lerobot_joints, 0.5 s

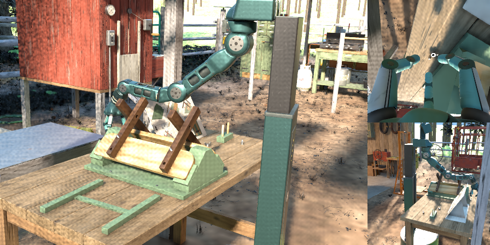R joints 0 42 55 -4 -62 -156, 658 21 67, -4 20 -98, -94 33 10, 46, tips 0 -31 153, 27 16 152, -27 16 153. Torso joints 673. Base. Camera -315 1778 641, 32 -91 -25, -94 -34 4
{"j1.pos": 0.2, "j2.pos": 42.4, "j3.pos": 54.7, "j4.pos": -3.6, "j5.pos": -62.0, "j6.pos": -156.0, "grip.pos": 31, "thumb_x.pos": 0.0, "thumb_y.pos": -31.0, "thumb_z.pos": 152.8, "index_x.pos": 27.3, "index_y.pos": 15.8, "index_z.pos": 152.5, "middle_x.pos": -27.2, "middle_y.pos": 15.7, "middle_z.pos": 152.6, "t1.pos": 672.6, "forward.pos": 0.0, "left.pos": 0.0, "turn_left.pos": 0.0}

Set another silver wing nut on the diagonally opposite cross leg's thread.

{"j1.pos": -2.9, "j2.pos": 35.9, "j3.pos": 63.1, "j4.pos": -5.4, "j5.pos": -59.7, "j6.pos": -159.7, "grip.pos": 31, "thumb_x.pos": 0.0, "thumb_y.pos": -31.0, "thumb_z.pos": 152.9, "index_x.pos": 27.6, "index_y.pos": 15.6, "index_z.pos": 152.4, "middle_x.pos": -27.5, "middle_y.pos": 15.7, "middle_z.pos": 152.7, "t1.pos": 673.4, "forward.pos": 0.0, "left.pos": 0.0, "turn_left.pos": 0.0}
